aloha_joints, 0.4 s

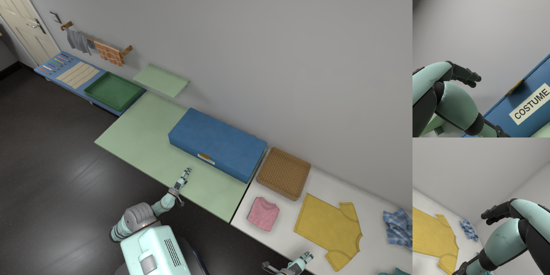R joints 44 54 -16 125 55 -97 78, 547 -238 312, 50 0 -87, 87 1 50, 81, tips 12 -10 103, 18 89 104, 3 90 105. L joints -30 13 5 127 -82 -31 112, 345 421 113, 77 44 -47, -41 -23 -88, 81, tips 13 10 103, 18 -89 104, 3 -89 105. Torso joints 263. Base. Camera 155 -126 1385, 28 48 -83, 87 -49 1
[-0.527, 0.231, 0.086, 2.212, -1.428, -0.537, 1.951, 1.00, 0.013, 0.010, 0.103, 0.018, -0.089, 0.104, 0.003, -0.089, 0.105, 0.769, 0.944, -0.287, 2.190, 0.965, -1.698, 1.357, 1.00, 0.012, -0.010, 0.103, 0.018, 0.089, 0.104, 0.003, 0.090, 0.105, 0.263, 0.000, 0.000, 0.000]

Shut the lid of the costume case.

done
